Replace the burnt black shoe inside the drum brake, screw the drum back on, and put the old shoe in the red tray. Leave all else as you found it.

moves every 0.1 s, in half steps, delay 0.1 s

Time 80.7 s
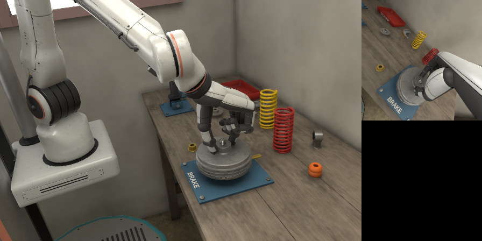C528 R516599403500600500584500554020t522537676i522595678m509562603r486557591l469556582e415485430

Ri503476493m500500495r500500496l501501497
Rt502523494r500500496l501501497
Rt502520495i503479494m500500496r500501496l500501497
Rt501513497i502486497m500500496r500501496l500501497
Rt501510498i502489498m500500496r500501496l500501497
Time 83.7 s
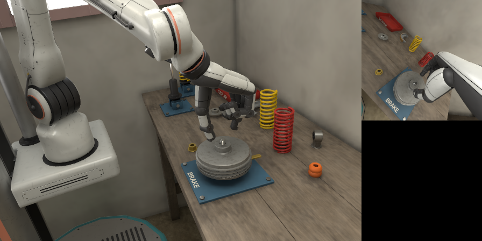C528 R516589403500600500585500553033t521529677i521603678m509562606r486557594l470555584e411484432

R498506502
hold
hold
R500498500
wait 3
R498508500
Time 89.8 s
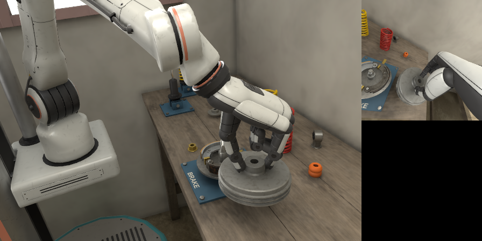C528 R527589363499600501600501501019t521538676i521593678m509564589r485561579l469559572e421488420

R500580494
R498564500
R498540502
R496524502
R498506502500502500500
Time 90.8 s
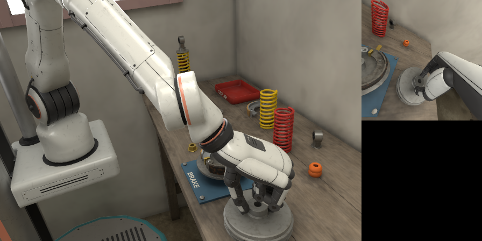C528 R527611360500600500600500497020t521538676i521593678m509564589r485561579l469559572e428492414

Rt500499500i500501500
Rt500499500i500502500
Rt500498500i500502500
Rt500495500i500506500m500499502r500499502l500499502
Rt500494500i500509500m500499508
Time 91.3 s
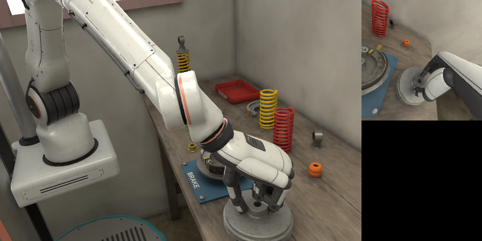C528 R527611360500600500600500497024t521534677i521596678m509564589r485561579l469559572e428492414

Rt501496500i501509500m500499508r500497508l501497507
Rt501499500i501507500m500500509r500498506l501499504
R500498502t500498500i500507500m499499508l502497505
R500486502t500493500i500512500m499499507r500498505l501498504
R500470502t500488500i500517500m500499504
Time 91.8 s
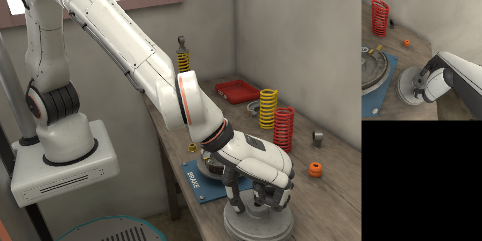C528 R527611360499600500600501497035t521529677i522608678m509562603r486558587l470555580e428492414

R496454512498496500500t501484500i500513500r500500503l501500503
R492448530500492500500t500483500i499511500r500500503
R484456558500488500500t500483500i499511500r500501502l500501502
R476470584500482500500t500485500i500512500r500500502
R472478600500476500500
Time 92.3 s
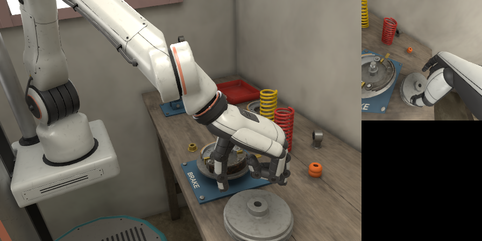C528 R525600369500600499600500504071t521504677i521630678m509562605r486557593l470555584e423489420

R472480602502476500500
R474484594502478502500l501500500
R478488582502480502500
R484492560502486502500
R488494540504490502500
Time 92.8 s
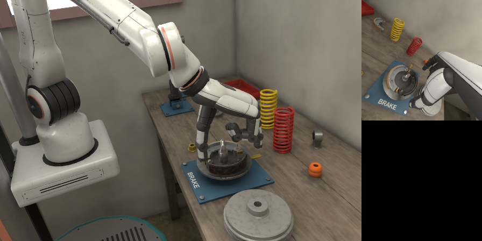C528 R518596393500600498597500524081t521497677i521636678m509562605r486557594l470555584e411484431

R494496520
hold
hold
hold
hold
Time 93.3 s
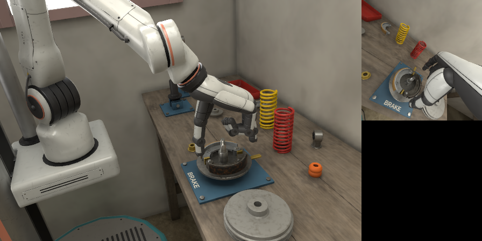C528 R517595397500600500596500527081t521497677i521636678m509562605r486557594l470555584e410484433

hold
hold
R500512500
R500526502
R498542502500500498500
R498550500
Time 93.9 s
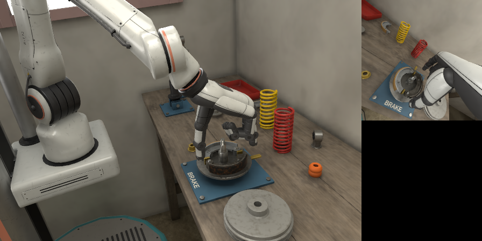C528 R517599397500600500596500527081t521497677i521636678m509562605r486557594l470555584e411484432

R498544500
R498528502
R498512500
R500502500
hold
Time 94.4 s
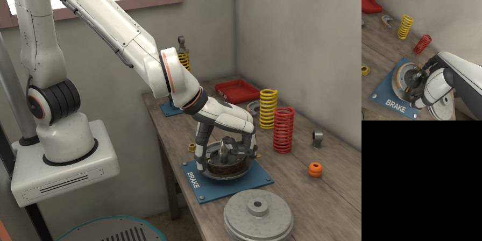C528 R517607397500600500596500527081t521497677i521636678m509562605r486557594l470555584e415485429

hold
Rt500502500i500496500
Rt500505500i500494500
Ri500494500
Rt500504500i500494500
Rt500504500i500494500
Rt500504500i500494500
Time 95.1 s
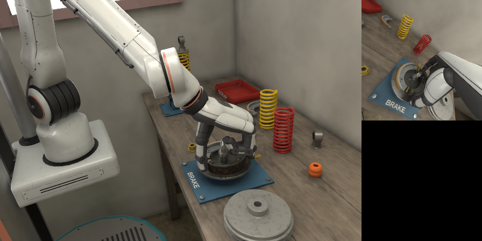C528 R517607397500600500596500527071t522503677i522628678m509562605r486557594l470555584e415485429

Rt500504500i500499500
Rt500508501i500490501m500500499r500501498l500500499
Rt500518500i501480500m500500496r500500496l501500496
Rt501526500i502472499m500499495r500500496
R498500500m500500495r500500496l501501496
Rt501526499i502472498m500500495r500500496l501501496
Ri501472498m500500496r500501496
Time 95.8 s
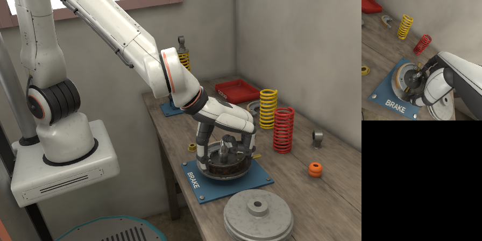C528 R517607397500600500596500527066t522506677i522625678m509561600r486557589l470556580e415485429

Rm500500496r500501496l500501497
Rm500500496r500501496l500501497
R498498500m500500496r500501496l500501497
R498486500m500501496r499501497l500501497
R498472500
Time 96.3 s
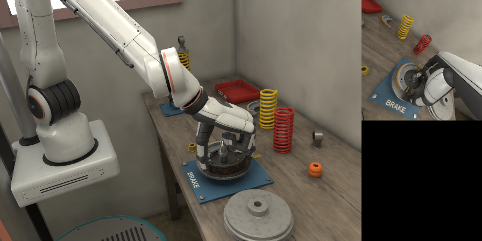C528 R517607397500600500596500527066t522506677i521625678m509561593r486558583l470558575e415485429

R498458500m500502498r499502498l500501498
R500450502
R502438516
R506430536500498500500t500526499m500501499r500502499
R510438564500496500500
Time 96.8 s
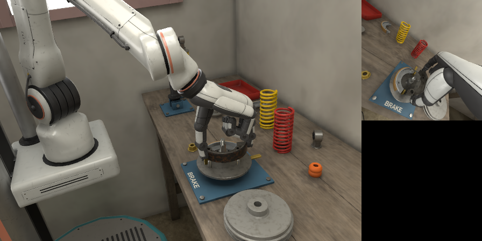C528 R518596398501600500596499527067t522506677i521624678m509564590r485560580l469559572e409484433

R512454588500494502500
R514472602500494502500
R516484604500494500500
R516496604502494500500
R516504606502492500500
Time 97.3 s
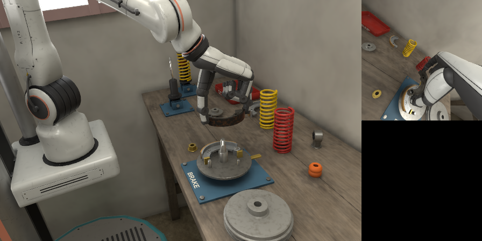C528 R521585421500600499595500531067t521506677i521624678m509565589r486561579l469559572e401483439

R516518602502494498500
R514534598502494498500
R512558586502494498500
R510576570502496498500
R506588548
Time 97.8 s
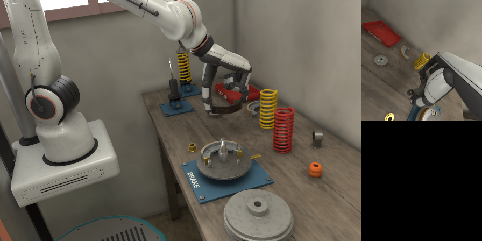C528 R525593448500600499593501537067t521506677i521624678m509565589r486561579l469559572e404483439

R504592528502498498500
R500584514
R500566502
R498546498
R498528496
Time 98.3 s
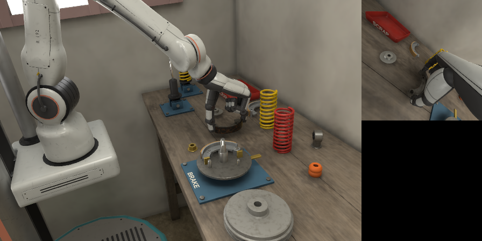C528 R527615456500600499592501538067t521506677i521624678m509565589r486561579l469559572e419485440

hold
R498502498
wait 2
Rt500513500i501486500
R498500500t501500500i500500501
Rt500499500i500501500
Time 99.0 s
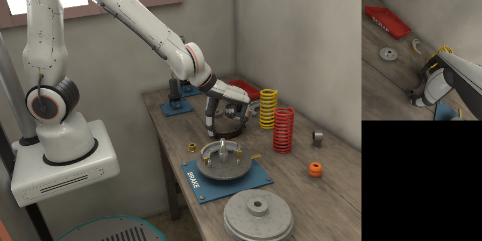C528 R527619456501600500593500538069t521504677i521625678m509565589r486561579l469559572e421486440

Rt500499500i500501500
Rt500499500i500501500
Rt500498500i500502500
Rt500493500i501509500m500498506r500498505l501498505
Rt500495500i501507500m500497510l500498504
R500498500t500501500i500502500m500498511r500498509l501498508
R500490500t500499500i500502500m500500508r500498507
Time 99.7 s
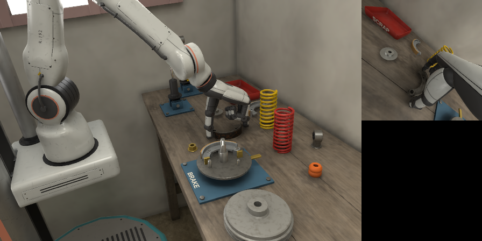C528 R527619456500600500593500538080t521497677i522634678m509562597r486559584l469557576e421486440

R500476500t500499500m500500506r500500505l501500503
R500452502r500500503l500500502
R504430504500498500500m500500502r500500503l500500502
R516422518498492500500l500500502
R532428536494486498500r500499502l501500502
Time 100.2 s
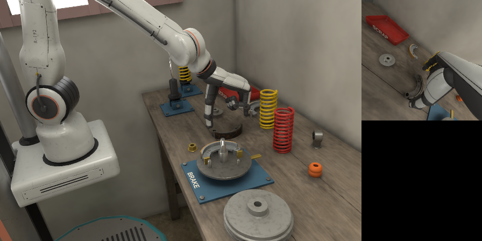C528 R528607457501600500592499539081t521497677i521636678m509562605r486558592l469556582e415484440

R550448556490478496500
R562474570490474494500l501499501
R568492578490470494500
R568498578490470492500
R566502578492470490500
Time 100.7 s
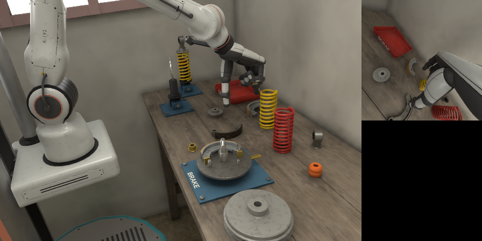C528 R543598474506599490581501559081t521497677i522636678m509562605r486557594l470555584e422486443

R564508574492472488500
R556524564494476490500
R544544552496480492500
R526550532500486494500
R510540514502494494500
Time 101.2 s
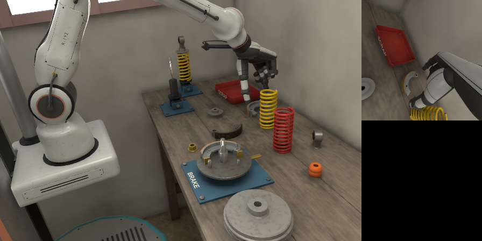C528 R559605491515598485565502576081t521497677i522636678m509562605r486557594l470555584e440494450

R502522502
R500510498
hold
hold
hold
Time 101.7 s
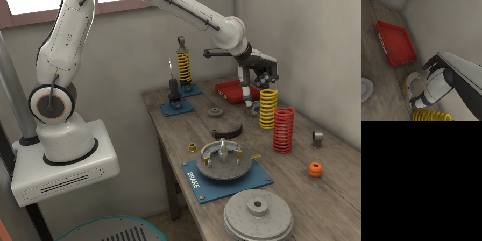C528 R560610492517598486564500576081t521497677i522636678m509562605r486557594l470555584e444496451

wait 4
R498496498
hold
hold
hold
R496508498500498500500
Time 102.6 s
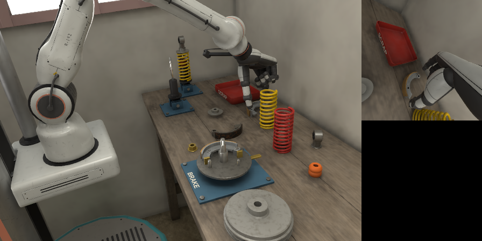C528 R560609492517597486564500576081t521497677i522636678m509562605r486557594l470555584e444496451

R494518500
R494530500500498502500
R494534500
R496530498
R498520498
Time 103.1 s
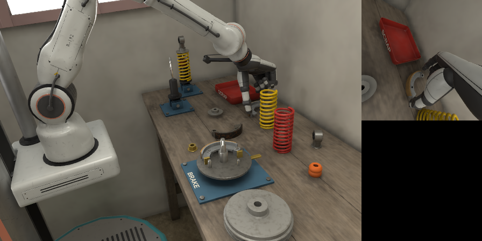C528 R559615492516598486563501577081t521497677i522636678m509562605r486557594l470555584e446497451

R498510500
hold
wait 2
Rt500505500i500495500
hold
Rt500505500i500495500
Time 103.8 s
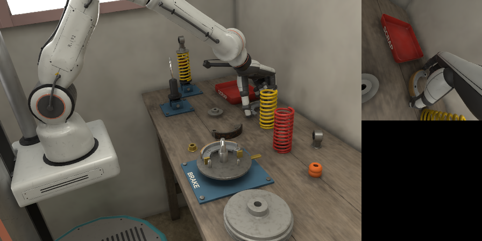C528 R559619492516598486563501577079t522498677i522634678m509562605r486557594l470555584e447498451

Rt500505500i500495500
Rt500505500i500495500
Rt500505500i500495500
Rt500505500i500495500r500500499
Rt500514501i500485501m500500496r500501496l500501497
Rt500524500i501476500r500500496l501500496
Rt501526500i502474500m500500495r500500496l501501496
Rt501527499i502474499m500500495r500500496l501501496
